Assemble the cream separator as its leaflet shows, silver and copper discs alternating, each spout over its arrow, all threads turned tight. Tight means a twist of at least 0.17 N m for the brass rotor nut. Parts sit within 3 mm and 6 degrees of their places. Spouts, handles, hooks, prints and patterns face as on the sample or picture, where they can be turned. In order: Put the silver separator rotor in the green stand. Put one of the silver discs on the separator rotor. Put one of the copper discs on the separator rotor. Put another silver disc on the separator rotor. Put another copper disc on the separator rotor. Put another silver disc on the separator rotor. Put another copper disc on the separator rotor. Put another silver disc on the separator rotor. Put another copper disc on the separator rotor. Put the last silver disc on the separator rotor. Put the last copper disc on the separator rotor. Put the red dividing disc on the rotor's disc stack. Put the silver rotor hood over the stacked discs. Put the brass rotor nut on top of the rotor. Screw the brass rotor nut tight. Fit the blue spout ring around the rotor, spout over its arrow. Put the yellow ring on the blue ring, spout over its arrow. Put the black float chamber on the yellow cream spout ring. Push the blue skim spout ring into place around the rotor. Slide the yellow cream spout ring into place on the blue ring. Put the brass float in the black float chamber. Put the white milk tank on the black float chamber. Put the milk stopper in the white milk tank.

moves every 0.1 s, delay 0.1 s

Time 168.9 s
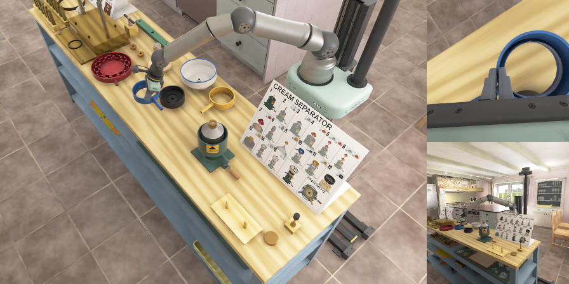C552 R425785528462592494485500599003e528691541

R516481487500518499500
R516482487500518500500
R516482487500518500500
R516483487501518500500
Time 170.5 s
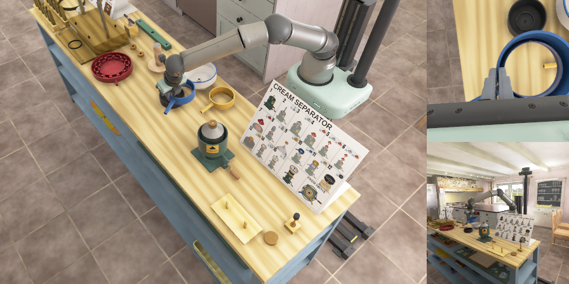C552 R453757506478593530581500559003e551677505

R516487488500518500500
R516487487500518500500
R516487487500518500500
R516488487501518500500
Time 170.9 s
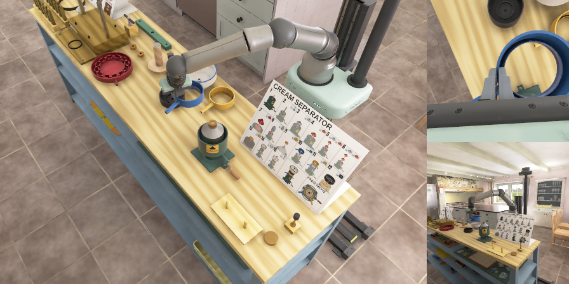C552 R461750499488593535595501531003e554678500

R517489488501518499500
R516490487500517499500
R516490487500517500500
R517491487500518500500
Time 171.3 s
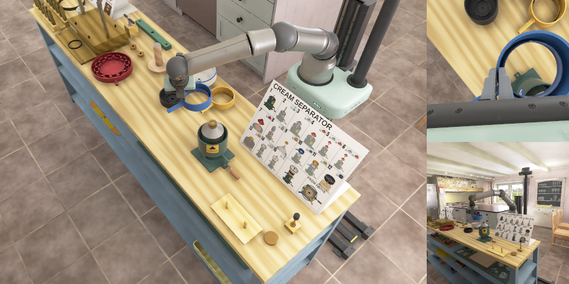C552 R469745493498593538600500504003e555680497

R517492487500518500500
R516493488500518500500
R516494487500518500500
R516497487500518500500
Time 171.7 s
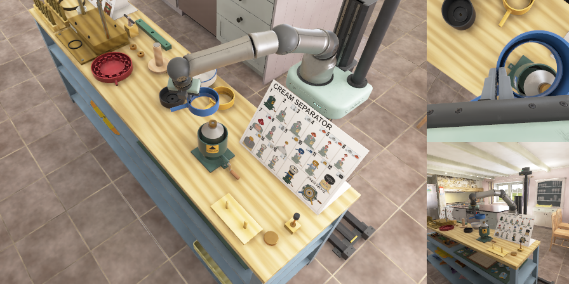C552 R476742488509593537597501475003e556681495

R516500488500518499500
R516503488500518499500
R516511488500518500500
R516519488500516500500
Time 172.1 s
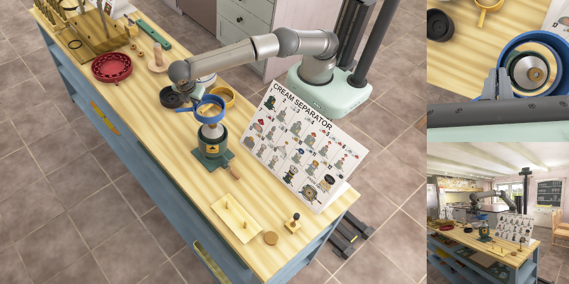C552 R482743483518593533588501452003e556682494

R511526491500511500500
R505529496499506500500
R502522499
R500512499
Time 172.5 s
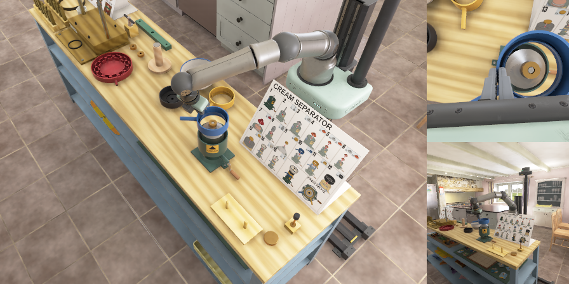C552 R486755480523593530580500440003e558685491

R500505499500500500500
hold
hold
R500504501501500501500
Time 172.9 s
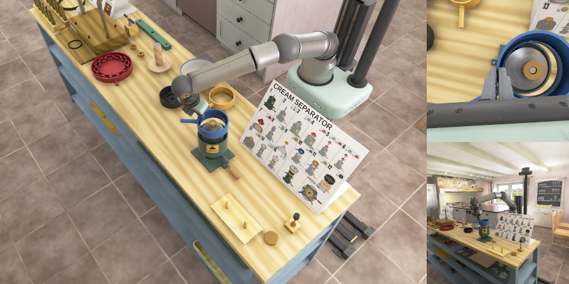C552 R486757480523593530580500439003e557686491

R500509502501501501500
R501515501
R500519501
R500516500
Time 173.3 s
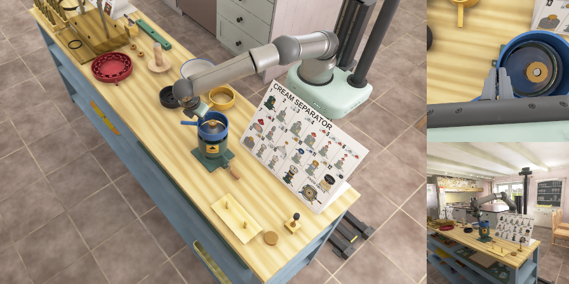C552 R487763480522593531579502439003e557688489

R500511500
R500509500
R500507500
R500503500
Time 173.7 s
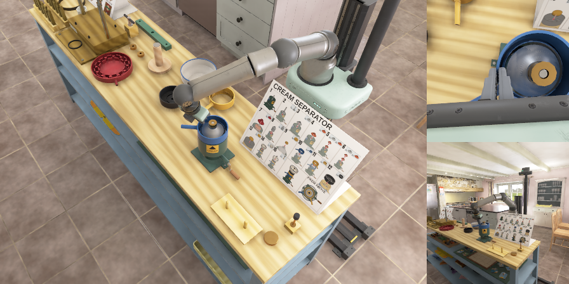C552 R486767480522593531579502439003e557690489

hold
R500500500
hold
R500500500500500500511
hold
R500499500
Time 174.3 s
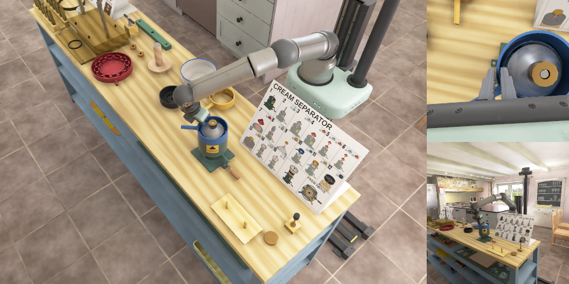C552 R486767480522593531579502439014e557690489

R501491500
R501483502500499501500
R502482513498493502500
R503486524496487502503
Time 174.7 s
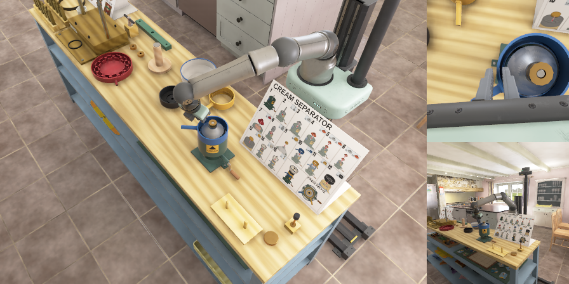C552 R487764480521593531579502439014e558687489

R504496531495484502500
R505506532495483502500
R505512532495483502500
R505515532495483502500
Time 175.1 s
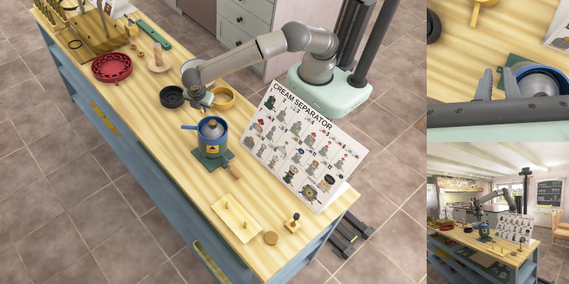C552 R488762493511595528591501459017e565674494

R504517533495483502500
R504517533494483501503
R505518532494483500500
R505519532495483500500
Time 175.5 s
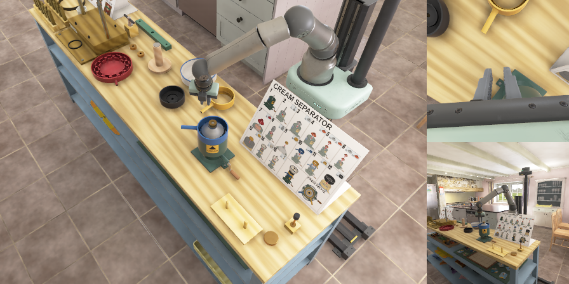C552 R491770509502598520599501488020e566664504

R504520532494483500500
R504520533494483500500
R505521533494482499500
R505522532494482498503
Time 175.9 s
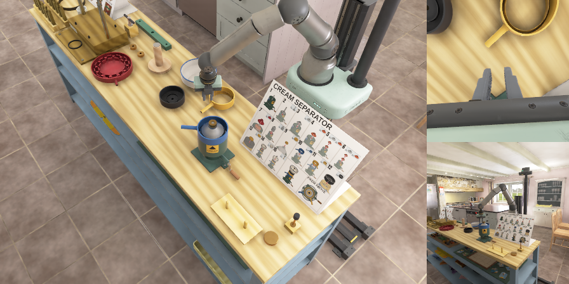C552 R493779524497599511599501515020e560660516

R504524533495483498500
R504526532495483498500
R505526526495485498500
R503524520497489498500
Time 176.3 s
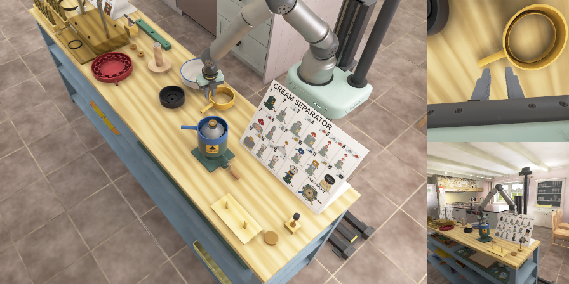C552 R495790538499600503592500540023e551662530

R502518512498494499500
R501511505499497500500
R501505501
hold
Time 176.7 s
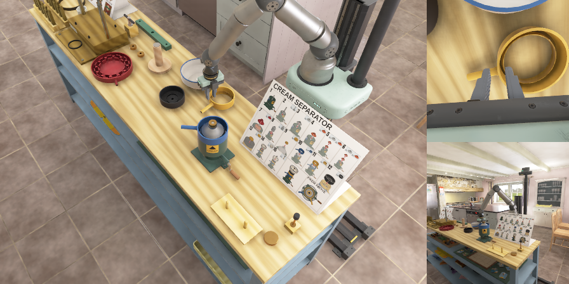C552 R496797543500600500588500548023e547665534

hold
hold
R500504501
R500509501
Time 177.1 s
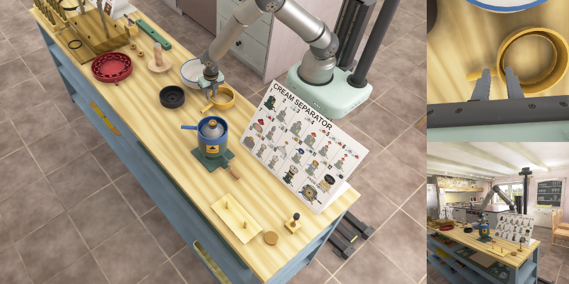C552 R496798543500600500588500548023e547665534

R500512500
R500512500
R500510500
R500507500
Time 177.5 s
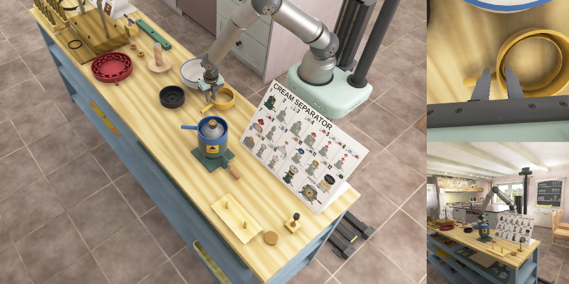C552 R496803543500600500588500548023e544668534

hold
hold
R500500500500501500477
R500500500
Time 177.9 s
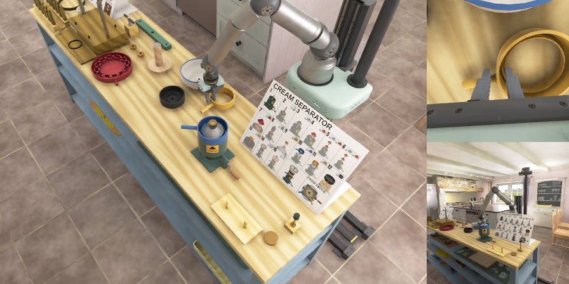C552 R496804543500600500588500547008e543669534

hold
hold
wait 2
R500490500
R500478499500499500500
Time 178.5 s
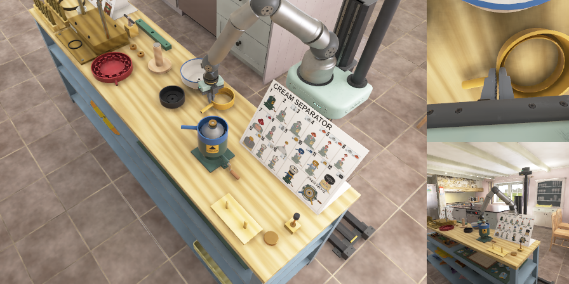C552 R495802543500600500588500547003e544668534

R500464496
R500453492500498499500
R500448487500496499500
R500449482500495500500
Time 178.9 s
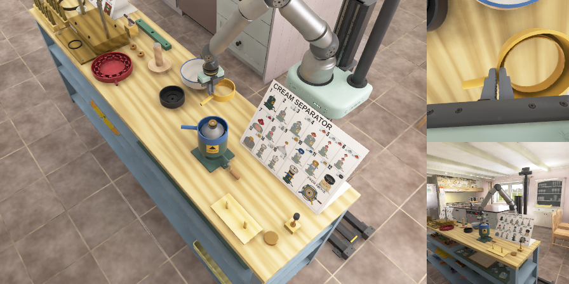C552 R496783539500600500586500551003e556657533

R499453474500493500500
R499457468500491500500
R499462463501490500500
R499466458500489500500
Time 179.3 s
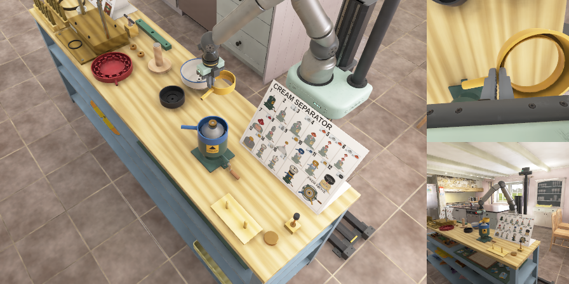C552 R495763526500600500579500561003e567650530

R499471454500487499500
R499476452500486499500
R499480449500486500500
R499483448500486500500
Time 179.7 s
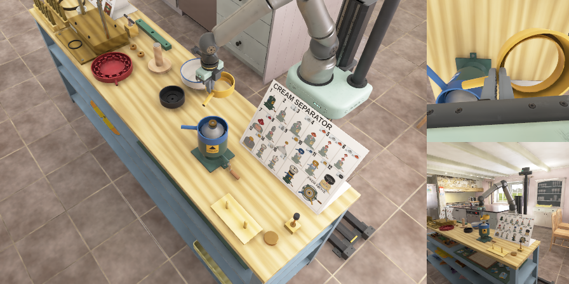C552 R495752504500600500564500576003e571649525

R499486448499486500500
R499488448499486500500
R499490447500485500500
R499493446500485500500
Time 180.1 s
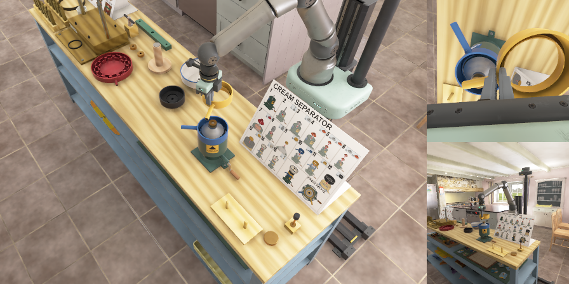C552 R495747484500600500548500588003e570652520

R498499446500485500500
R499506449500486500500
R499517462499490500500
R500524477499494500500
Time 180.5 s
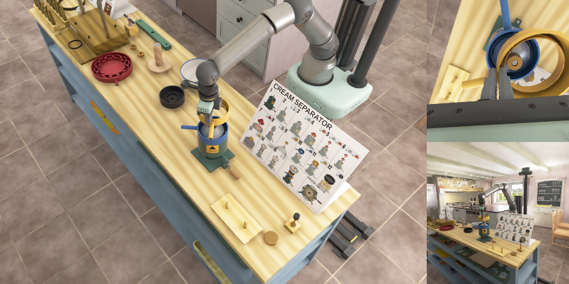C552 R494749459500600500527500596003e565662507

R499520490500497500500
R500513497
R500505500
R500501501
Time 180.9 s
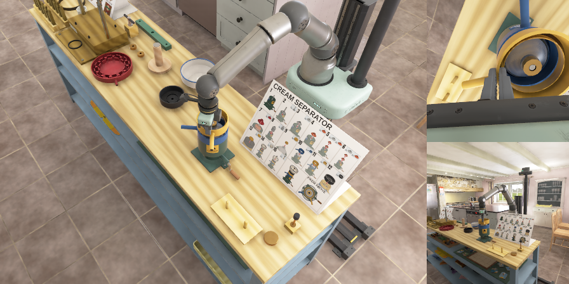C552 R494756456500600500524500597003e563665505

hold
hold
R500504500
R501509500
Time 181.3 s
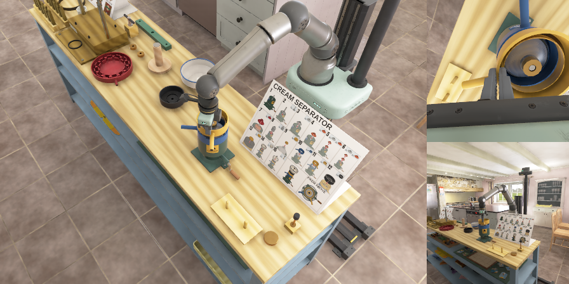C552 R494756456500600500524500597003e563666505

R501511500
R500509500
R500505500
hold
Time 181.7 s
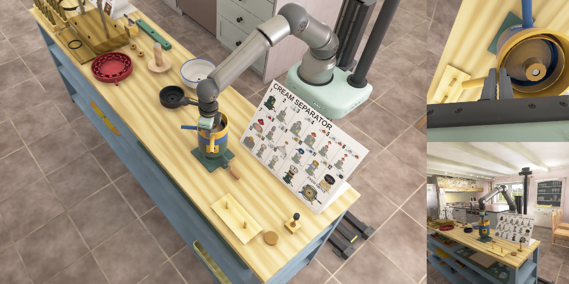C552 R494760456500600500524500597003e562667504

hold
hold
R500501500500500500521
hold
hold
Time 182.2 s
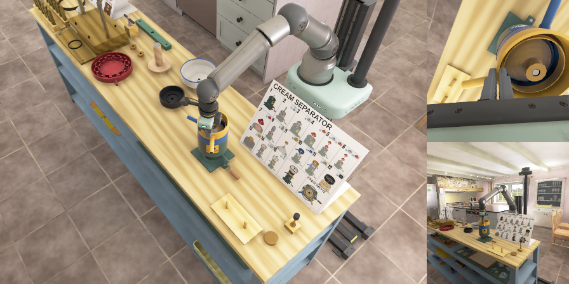C552 R494760456500600500524500597021e562667504

hold
R500495500
R500486500
R497476506500498500500
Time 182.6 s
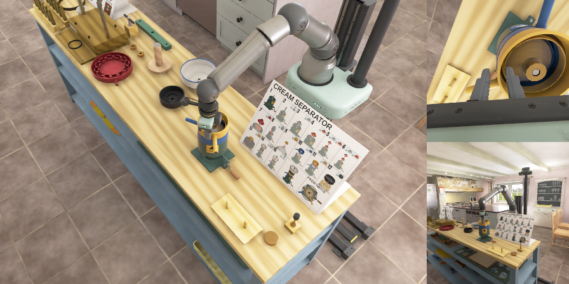C552 R494759456500600500524500597024e562666504

R493468516500495500500
R487472529500491500500
R483488540500487500500
R480504546500486500500
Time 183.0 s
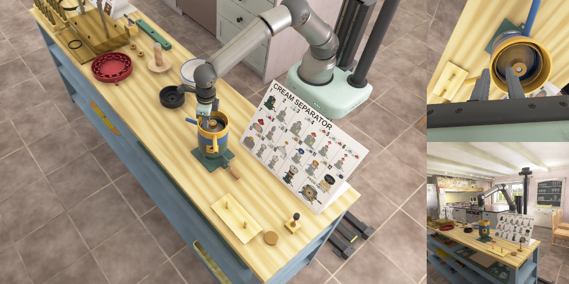C552 R491748463500600500516500599024e563662510

R480513547500486500500
R480517545500486500500
R480519544500486500500
R481522544500486500500
